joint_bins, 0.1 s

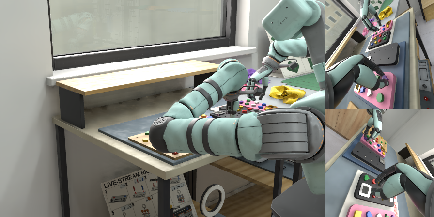R joints 124 109 -97 113 147 -65 -22, 517 -314 85, 1 2 -100, 49 87 2, 15, tips 12 25 104, 18 53 105, 3 53 106. L joints 96 29 -48 115 92 -107 77, 479 -89 58, 1 -2 -100, -61 79 -2, 6, tips 13 -26 105, 14 -50 106, 5 -38 54. Torso joints 65. Base. Camera -217 1031 479, 64 -72 -28, -75 -66 0

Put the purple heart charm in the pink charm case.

128 128 128 128 128 128 128 50 128 128 128 128 128 128 128 128 128 127 128 128 128 126 129 127 0 128 128 128 128 128 128 128 128 128 128 128 128 128
